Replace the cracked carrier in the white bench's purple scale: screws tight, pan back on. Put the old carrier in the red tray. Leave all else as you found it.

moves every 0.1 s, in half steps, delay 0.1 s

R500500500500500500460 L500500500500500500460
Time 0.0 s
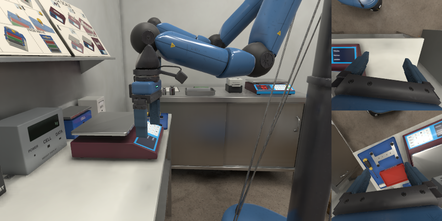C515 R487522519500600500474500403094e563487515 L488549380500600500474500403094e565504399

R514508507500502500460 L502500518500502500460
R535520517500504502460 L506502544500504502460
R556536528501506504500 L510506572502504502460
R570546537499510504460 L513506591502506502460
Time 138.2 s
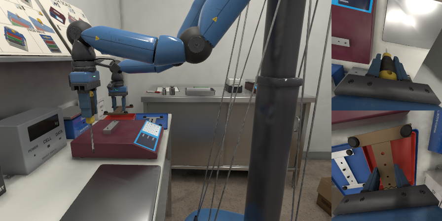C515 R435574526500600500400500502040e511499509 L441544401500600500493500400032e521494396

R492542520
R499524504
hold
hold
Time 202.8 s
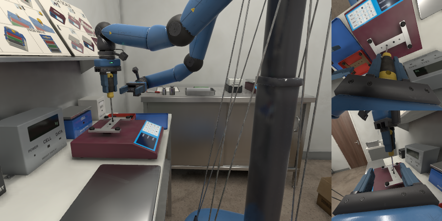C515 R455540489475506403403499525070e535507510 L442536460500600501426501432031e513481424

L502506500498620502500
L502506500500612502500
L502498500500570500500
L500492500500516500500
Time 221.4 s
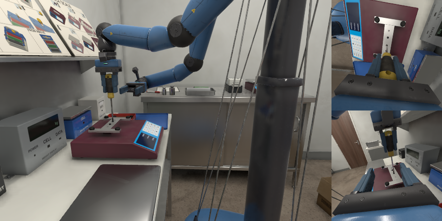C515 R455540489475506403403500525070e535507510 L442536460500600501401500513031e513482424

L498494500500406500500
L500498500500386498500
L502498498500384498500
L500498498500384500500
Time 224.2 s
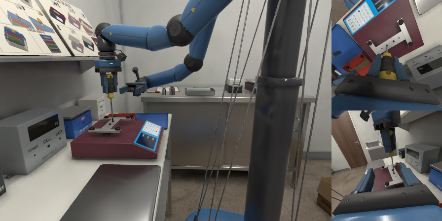C515 R455540489475505403403499525070e535507510 L442536460500600500420500441032e513481424

L502504500498612500500
L502498500498570500500
L500492498500518500500
L500490498500456500500
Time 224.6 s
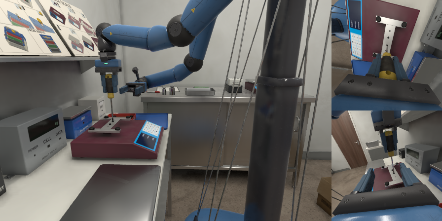C515 R455540489475506403403500525070e535507510 L442536460500600500401500510032e513481424

L500494500500406500500
L500498500500388500500
L500498500500384500500
L500498498500382500500
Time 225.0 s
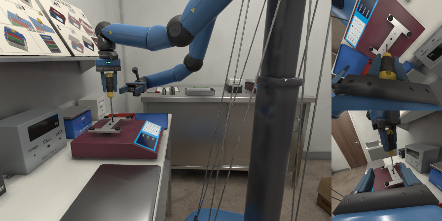C515 R455540489476506403403500525070e535507510 L442535460500600500411500455032e513481424

L500500498500382500500
L500500498500382500500
L502500498500382500500
L502498498500382500500
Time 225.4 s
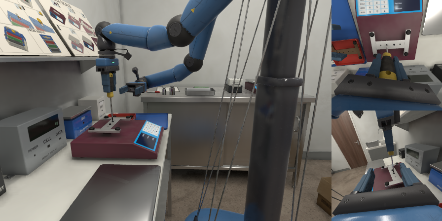C515 R455540489475506403403500525070e535507510 L442535460500600500480500402032e513481424

L502498498500382500500
L502498500500382500500
L502500500500382500500
L502500500500382500500
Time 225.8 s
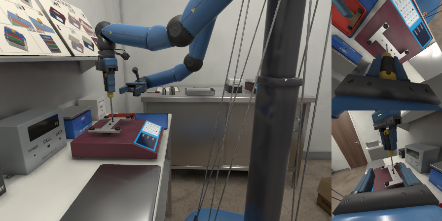C515 R455540489475506403403500525070e535507510 L442535459500600500572500431032e513481424

L502500500500390500500
L500506500500432502500
L500512500500484502500
L500508500500546500500
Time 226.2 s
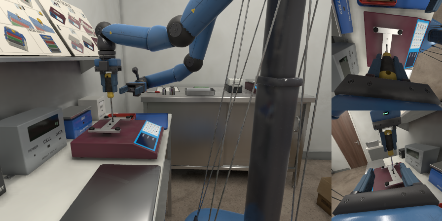C515 R455540489475506403403500525070e535507510 L442536459500600500599500486032e513482423

L500506500500596500500
L500506500500616500500
L498506500500620500500
L498506500500620498500
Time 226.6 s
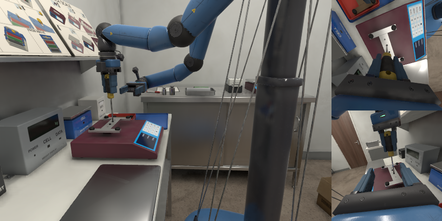C515 R455540489475506403403499525070e535507510 L442536460499600500576501435032e513482423

L500506500500620500500
L502506500500620500500
L500506500500620500500
L500506500498620500500
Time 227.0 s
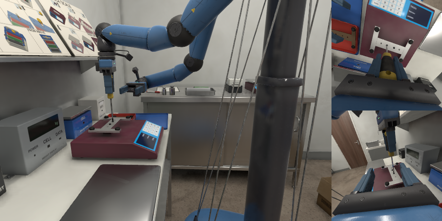C515 R455540489475506403403499525070e535507510 L442536460500600501496501400032e513481423

L502506500498620500500
L502506500498620500500
L502506500500620500500
L502506500500620500500
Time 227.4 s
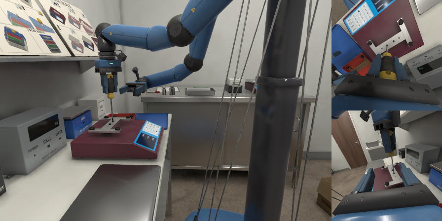C515 R455540489475505403403499525070e535507510 L442536460500600500419500441032e513481424

L502506500500612500500
L502506500498570500500
hold
L500506498500506500500
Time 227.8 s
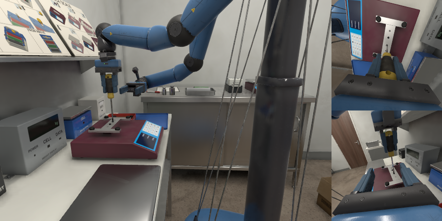C515 R455540489475506403403499525070e535507510 L442536460500600500401500510032e513481424

hold
hold
L500498498
L500492500498492500500
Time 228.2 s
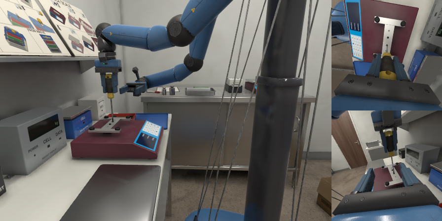C515 R455540489475506403403499525070e535507510 L442536460500600501401500513032e513481424

L500490500498450500500
L500494500500406500500
L500498498500388500500
L500498498500384500500
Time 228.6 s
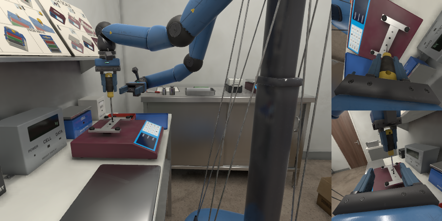C515 R455540489476506403403500525070e535507510 L442535460500600500403500475032e513481424

L500498498500382500500
L500500498500382500500
L500500498500382500500
L500498500500382500500
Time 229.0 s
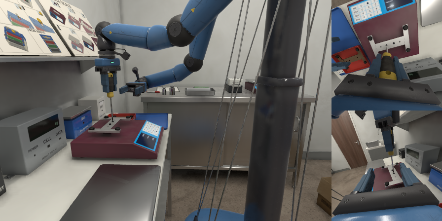C515 R455540489475506403403500525070e535507510 L442535460500600500459500409032e513481424

L502498500500382500500
L502498498500382500500
L502500498500384500500
L502500500500382500500
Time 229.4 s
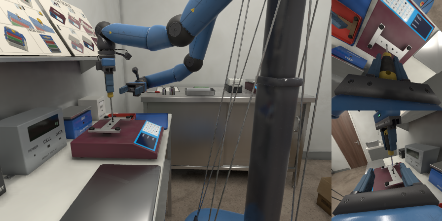C515 R455540489475506403403500525070e535507510 L442535460500600500545500411032e513481424

L502500500500382502500
L502500500500390502500
L502510500500432500500
L502518500
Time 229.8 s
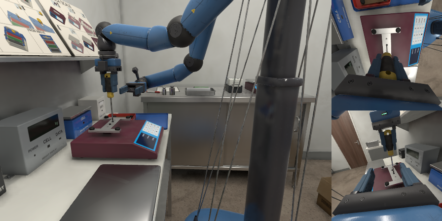C515 R455540489475506403403500525070e535507510 L442536459500600500598500478032e513482423

L502514500500496500500
hold
L500514498
hold
